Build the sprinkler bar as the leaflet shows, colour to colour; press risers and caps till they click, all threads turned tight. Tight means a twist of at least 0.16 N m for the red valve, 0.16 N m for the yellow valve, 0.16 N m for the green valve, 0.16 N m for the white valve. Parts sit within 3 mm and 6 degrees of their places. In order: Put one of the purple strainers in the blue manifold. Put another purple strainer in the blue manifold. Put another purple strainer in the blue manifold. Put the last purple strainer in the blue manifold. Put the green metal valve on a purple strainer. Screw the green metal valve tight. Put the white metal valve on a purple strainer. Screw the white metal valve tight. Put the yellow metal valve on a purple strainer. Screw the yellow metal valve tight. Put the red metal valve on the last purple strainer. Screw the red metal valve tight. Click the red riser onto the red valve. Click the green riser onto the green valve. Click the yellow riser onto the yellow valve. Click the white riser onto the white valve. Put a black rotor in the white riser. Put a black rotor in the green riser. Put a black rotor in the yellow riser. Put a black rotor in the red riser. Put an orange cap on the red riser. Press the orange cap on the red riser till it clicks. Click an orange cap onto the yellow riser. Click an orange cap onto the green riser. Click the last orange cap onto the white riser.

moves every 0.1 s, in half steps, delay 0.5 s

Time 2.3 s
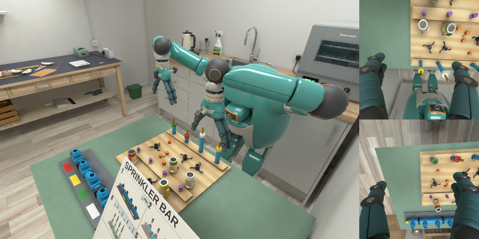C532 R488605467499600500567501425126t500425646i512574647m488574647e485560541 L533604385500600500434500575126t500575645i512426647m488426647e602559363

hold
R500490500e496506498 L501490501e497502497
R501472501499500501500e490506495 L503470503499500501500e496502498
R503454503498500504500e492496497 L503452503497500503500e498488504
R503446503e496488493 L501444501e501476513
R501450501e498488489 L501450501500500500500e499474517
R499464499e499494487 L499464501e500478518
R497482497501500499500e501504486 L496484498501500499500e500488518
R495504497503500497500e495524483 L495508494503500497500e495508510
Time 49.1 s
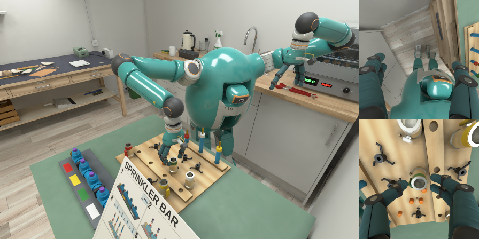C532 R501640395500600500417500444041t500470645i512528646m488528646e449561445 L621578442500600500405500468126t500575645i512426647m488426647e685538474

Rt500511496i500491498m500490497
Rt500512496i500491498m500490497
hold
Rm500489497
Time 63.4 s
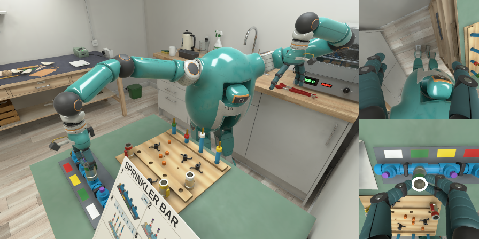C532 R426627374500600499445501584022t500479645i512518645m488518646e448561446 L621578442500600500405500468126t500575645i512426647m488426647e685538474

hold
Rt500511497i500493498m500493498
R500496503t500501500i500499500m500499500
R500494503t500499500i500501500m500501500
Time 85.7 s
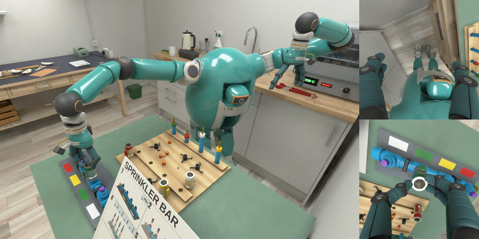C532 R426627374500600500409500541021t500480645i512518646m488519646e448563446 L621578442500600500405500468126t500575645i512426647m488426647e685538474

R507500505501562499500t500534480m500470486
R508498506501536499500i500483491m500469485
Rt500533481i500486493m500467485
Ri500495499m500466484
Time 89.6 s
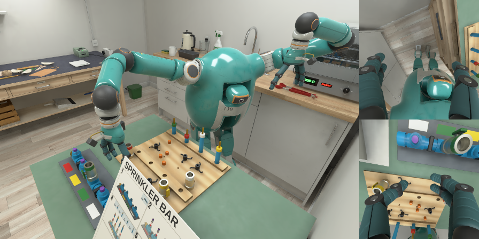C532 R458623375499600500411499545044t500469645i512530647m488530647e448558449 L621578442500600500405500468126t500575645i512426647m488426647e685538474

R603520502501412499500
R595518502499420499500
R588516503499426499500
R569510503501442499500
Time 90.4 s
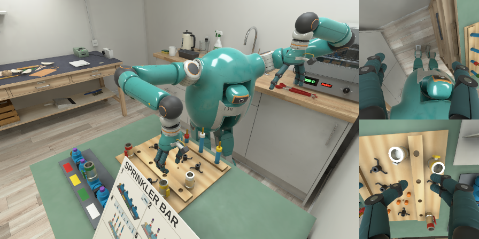C532 R504631377500600499435499424044t500469645i512530647m488530647e455573432 L621578442500600500405500468126t500575645i512426647m488426647e685538474

hold
hold
R513516494e509506489
R526534487e521518479
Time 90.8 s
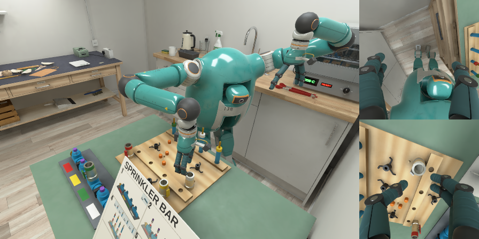C532 R513632377500600499457499410044t500469645i512530647m488530647e458576428 L621578442500600500405500468126t500575645i512426647m488426647e685538474

R522540489503500500500
R509534495t500504500i500496500m500495500
R501526501t500512500i500488500m500488500
R500508500t500504499i500497499m500496499
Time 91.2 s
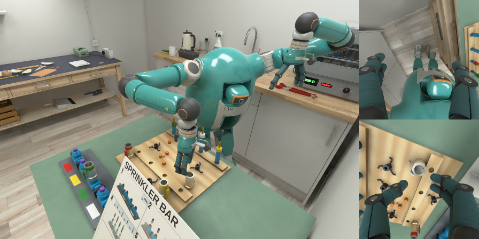C532 R513632377500600499457499410044t500469645i512530647m488530647e459577428 L621578442500600500405500468126t500575645i512426647m488426647e685539474

Rt500502500i500498500m500497500
Rt500501500i500499500m500498500
Rt500508499i500493499m500493499
Rt500502500i500497500m500497500
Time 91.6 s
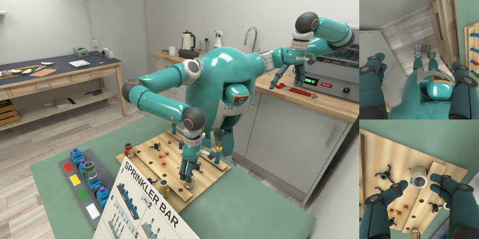C532 R517640375500600501457501410042t500470645i512529647m488529647e461580425 L621578442500600500405500468126t500575645i512426647m488426647e685538474

hold
R500500500t500506498i500496499m500494498
Rt500513495i500492497m500489496
Rt500515494i500490496m500488495
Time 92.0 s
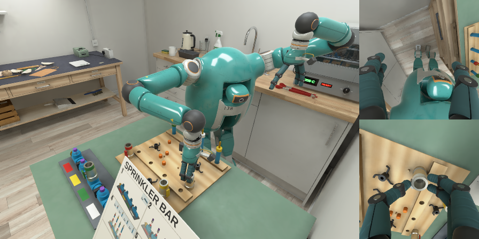C532 R517641375500600501457500410029t500476645i512523646m488522647e461581425 L621578442500600500405500468126t500575645i512426647m488426647e685538474

R499496501t500514495m500489496
R494474502500496500500t500512496i500492498m500490497
R483450505500488500500t500509497i500494499m500492498
R458436507499470499500
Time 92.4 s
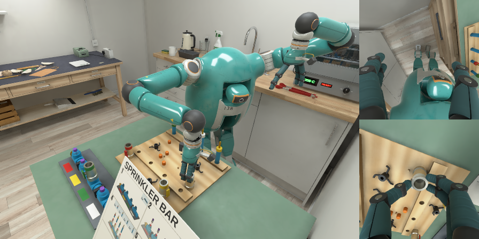C532 R517641375500600501457500410024t500479645i512520646m488520646e461581425 L621578442500600500405500468126t500575645i512426647m488426647e685538474

R434434513500450500500t500511497i500492498m500490497
R419440511500438500500t500512496i500490497m500489496
R410450507500432500500t500514495i500489496m500487496
R406456500500426500500
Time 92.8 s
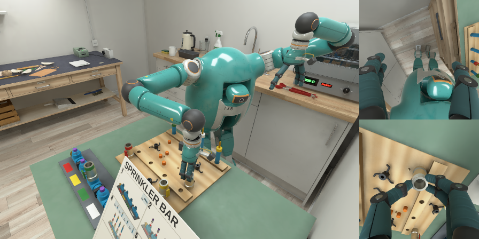C532 R516637375500600501459500409022t500480644i512519646m488519646e460578426 L621578442500600500405500468126t500575645i512426647m488426647e685538474

R406464493500422500500t500515495
R402470485501418501500
R404474478501418501500
R406480469500416500500
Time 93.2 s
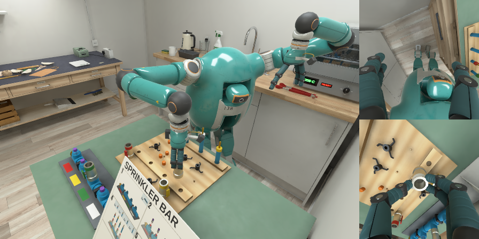C532 R501624377500600500497500400022t500480645i512519646m488519646e452567437 L621578442500600500405500468126t500575645i512426647m488426647e685538474

R406486460499414501500
R409492452499416501500
R416498444499418501500
R426506443499424501500
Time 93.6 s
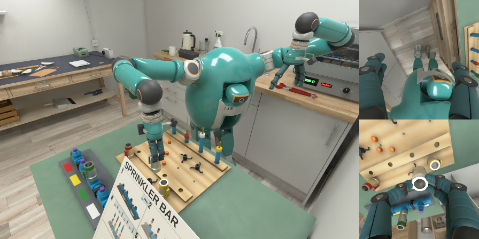C532 R479616375500600500553500415022t500480645i512519646m488519646e450561444 L621578442500600500405500468126t500575645i512426647m488426647e685538474

R437512444500434503500
R453514453500450503500
R471514467500466503500
R485508484500482503500
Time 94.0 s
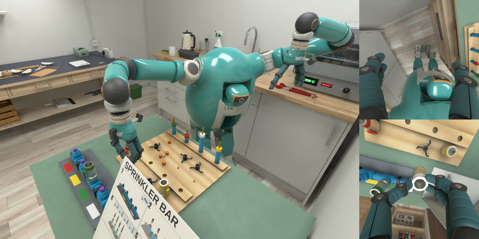C532 R459614366500600500593500463022t500480645i512519646m488519646e452566438 L621578442500600500405500468126t500575645i512426647m488426647e685538474

hold
R501498499499498501500
hold
R499500501499500501500
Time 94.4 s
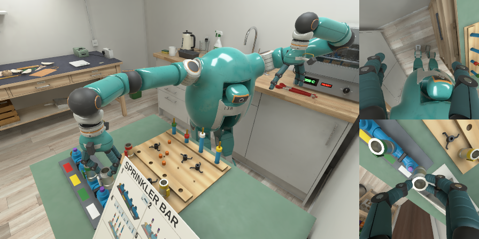C532 R446616355501600500600499506022t500480645i512519646m488519646e461572426 L621578442500600500405500468126t500575645i512426647m488426647e685538474

R485504513
R473510527496500501500
R477520523e468494533
R489526512
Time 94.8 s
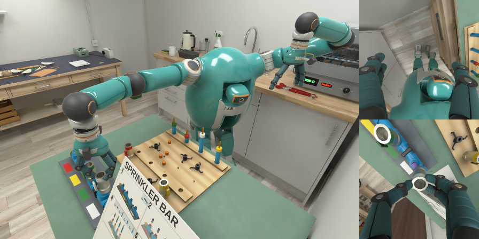C532 R445617353500600500599500512022t500480645i512519646m488519646e462572425 L621578442500600500405500468126t500575645i512426647m488426647e685538474

R499520501
R500510497
R500510497
R499510499
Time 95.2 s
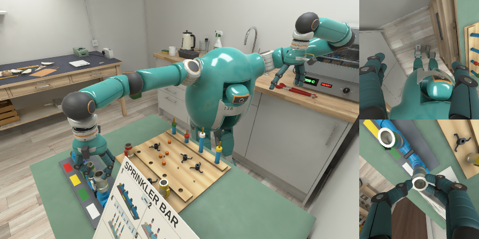C532 R441619357499600498599502511022t500480645i512519646m488519646e456572431 L621578442500600500405500468126t500575645i512426647m488426647e685538474

R500508500
R501508501
hold
R500508500
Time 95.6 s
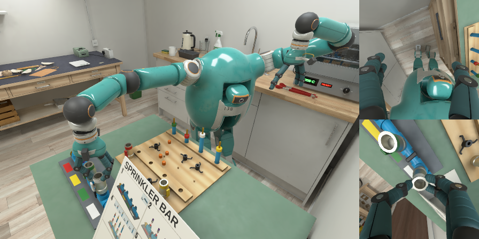C532 R441623357499600498599501512022t500480645i512519646m488519646e456573432 L621578442500600500405500468126t500575645i512426647m488426647e685538474

hold
hold
R501492501
R503476500
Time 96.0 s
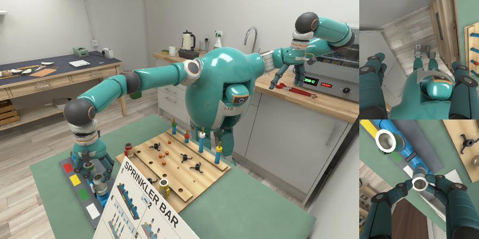C532 R441624357499600498599501511021t500480645i512519646m488519646e455573432 L621578442500600500405500468126t500575645i512426647m488426647e685538474

R509464492
R516466485
R521480481
R519490483
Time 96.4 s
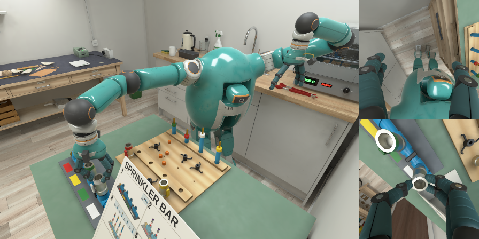C532 R441624357499600498599501511022t500480645i512519646m488519646e456573432 L621578442500600500405500468126t500575645i512426647m488426647e685538474

R510496491
R503498497
R500498500
hold
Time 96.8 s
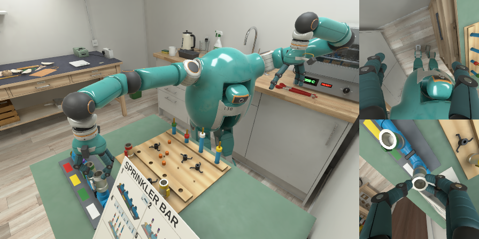C532 R443618355499600498599501511022t500480645i512519646m488519646e459572428 L621578442500600500405500468126t500575645i512426647m488426647e685538474

R497500503
R485506516500498500500
R474514528
R480522523500498500500
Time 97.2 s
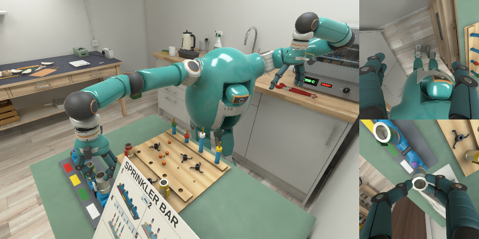C532 R445617353499600498599501511022t500480645i512519646m488519646e460572427 L621578442500600500405500468126t500575645i512426647m488426647e685538474

R491526511
R497520503
R500510500
R499508499
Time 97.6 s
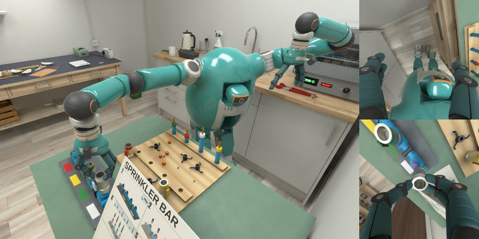C532 R444618355499600498599502512022t500480645i512519646m488519646e458572428 L621578442500600500405500468126t500575645i512426647m488426647e685538474

R500510497
R500510500
R500508500
R500502500499500501500
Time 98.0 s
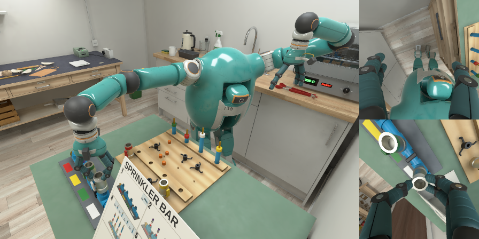C532 R441623358499600498599501513022t500480645i512519646m488519646e455573432 L621578442500600500405500468126t500575645i512426647m488426647e685538474

hold
hold
hold
R500504500
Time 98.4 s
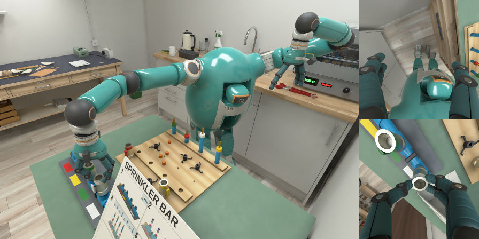C532 R441625358499600498599501513022t500480645i512519646m488519646e455574432 L621578442500600500405500468126t500575645i512426647m488426647e685538474

R500508500
R500506500
R500504500500504500500
R500504500501528499500t500515494i500491498
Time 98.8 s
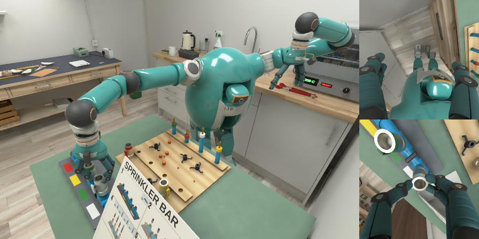C532 R441625358498600497599502513022t500480645i512519646m488519646e455573433 L621578442500600500405500468126t500575645i512426647m488426647e685538474

R500504500501558499500
R501504501501584501500
R501504501501600501500e503496497
R501504501500606500500
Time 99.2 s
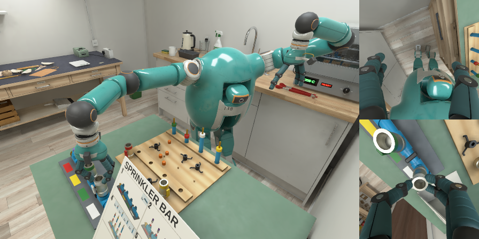C532 R441626358498600497599502513022t500480645i512519646m488519646e455574433 L621578443500600500405500468126t500575645i512426647m488426647e685538474

R501504501500608500500
R501504501501608499500
R500504500501610499500
R501504501501608499500
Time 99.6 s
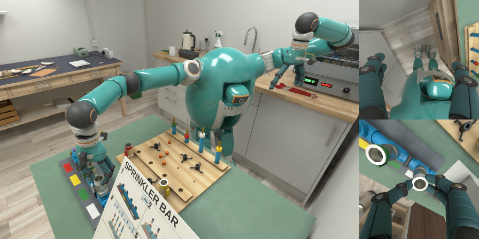C532 R441626358497600498597502474022t500480645i512519646m488519646e455574432 L621578442500600500405500468126t500575645i512426647m488426647e685538474

R501504501500606500500
R501504501501608501500
R501504501503608500500
R500504500501608499500e504496496
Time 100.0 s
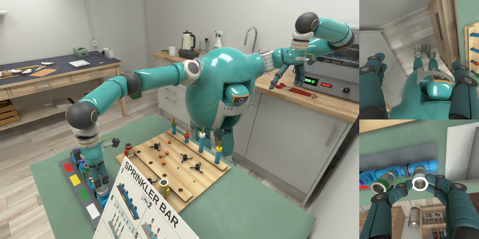C532 R441626358498600501539502408022t500480645i512519646m488519646e456574430 L621578442500600500405500468126t500575645i512426647m488426647e685538474

R500504500501608499500
R500502503501608499500
R501502501501608499500
R501504501503608500500i500489497
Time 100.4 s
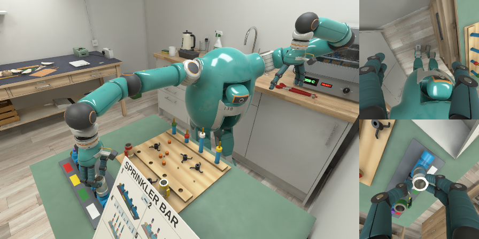C532 R441626358499600502470501405022t500480645i512519646m488519646e457575430 L621578442500600500405500468126t500575645i512426647m488426647e685538474

R501502501503608500500
R500502503501608499500
R500502503500606500500
R501502501500606500500
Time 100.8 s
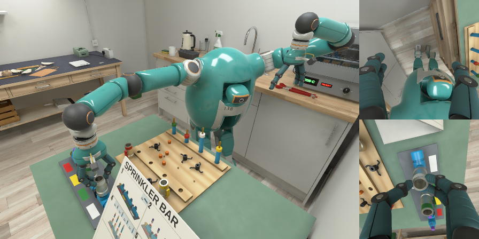C532 R441626358501600502406502465022t500480645i512519646m488519646e457575429 L621578442500600500405500468126t500575645i512426647m488426647e685538474

R501502501501606499500e495494507
R501502501501592499500
R501502501501572499500
R501502501499542499500
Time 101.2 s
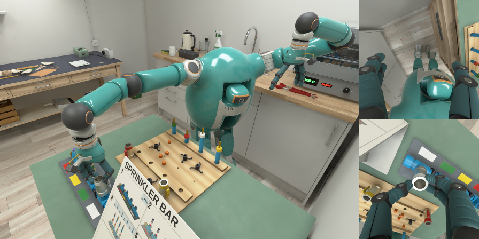C532 R441626357503600501410502545022t500480645i512519646m488519646e457575430 L621578442500600500405500468126t500575645i512426647m488426647e685538474

hold
hold
R501502501501500499500
hold
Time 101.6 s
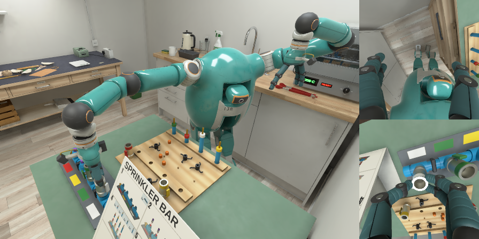C532 R441626357502600499462502593022t500480645i512519646m488519646e456574431 L621578442500600500405500468126t500575645i512426647m488426647e685539474

hold
Rt500512496i500493498m500491497
R501498501t500504499i500498499m500497499
Rt500499500i500501500m500501500
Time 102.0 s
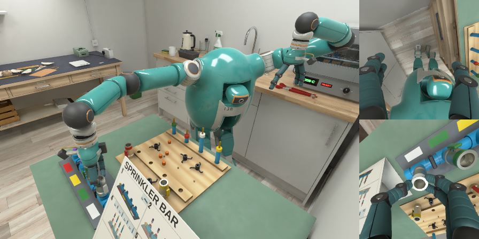C532 R441626357502600498474502597022t500480645i512519646m488518646e456574431 L621578442500600500405500468126t500575645i512426647m488426647e685538474

R503496500500494500500t500498500i500502500m500502500
R503496500500470500500t500497500i500503500m500503500
R501498501500442500500t500497500i500504500m500504500
R500500500500416500500t500495500i500506500m500506500
R499500499500402500500t500497500m500505500
R500500500499396501500t500498500
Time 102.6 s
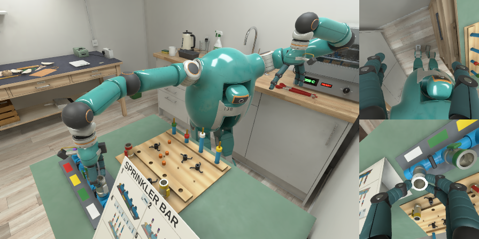C532 R441626357502600499474502596025t500478646i512520646m488520647e456574431 L621578442500600500405500468126t500575645i512426647m488426647e685539474

R500500500499394501500t500499500
R500500500500394500500
R501500499500394500500e506496495
R500502500500394500500
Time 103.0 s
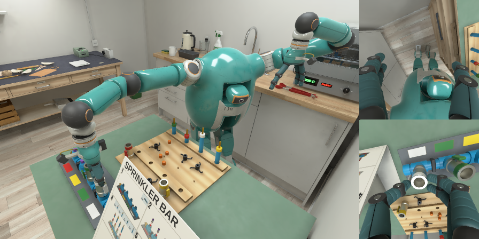C532 R441626358503600500438502578032t500474646i512524646m488523647e456574430 L621578442500600500405500468126t500575645i512426647m488426647e685538474

R500500500500392500500
R500502500500392500500
R500500500500394500500
R500500500500394500500
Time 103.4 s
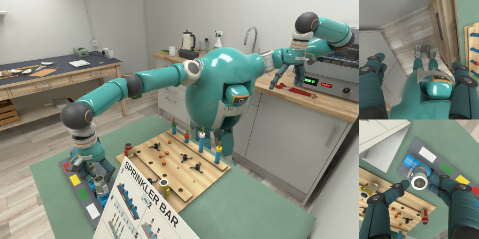C532 R441626357502600502400502500038t500472646i512527647m488527647e458575429 L621578442500600500405500468126t500575645i512426647m488426647e685538474

R500500500500394500500
R500500500499392501500
R500500500500392500500e495490510
R500500500500392500500
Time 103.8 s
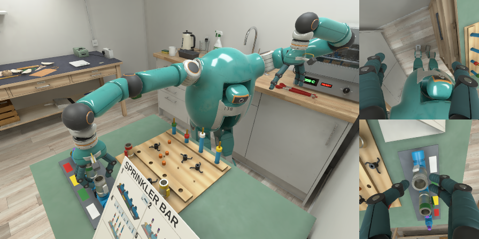C532 R441626357500600503424502435038t500472646i512527647m488527647e458575428 L621578442500600500405500468126t500575645i512426647m488426647e685538474

R500498500500394500500
R500500500500394500500
R500500500500394500500
R500500500500394500500
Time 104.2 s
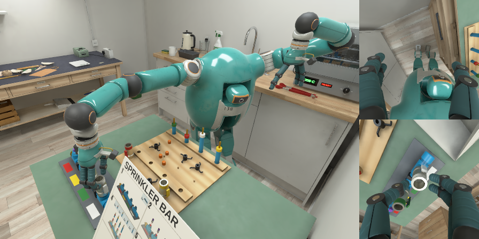C532 R441626357498600502506502400038t500472646i512527647m488527647e457574430 L621578442500600500405500468126t500575645i512426647m488426647e685538474

R499500501500394500500
R500500500500394500500
R500500500500396500500
R500502500500410500500
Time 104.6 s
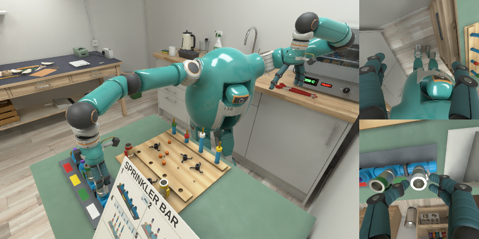C532 R441626357497600500577502436038t500472646i512527647m488527647e456573431 L621578442500600500405500468126t500575645i512426647m488426647e685538474

R500504500500428500500
R500502500500458500500
hold
R500500500
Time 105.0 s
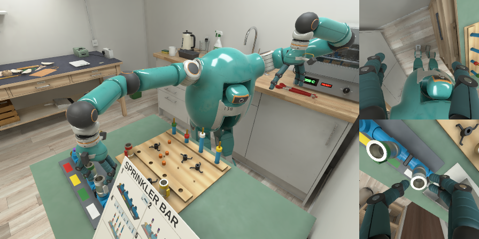C532 R441626357498600498599502511038t500472646i512527647m488527647e455574432 L621578442500600500405500468126t500575645i512426647m488426647e685538474

hold
Rt500504500i500496500m500496500
R499500501t500505500i500495500m500495500
R497500503503500500500t500505500m500495500
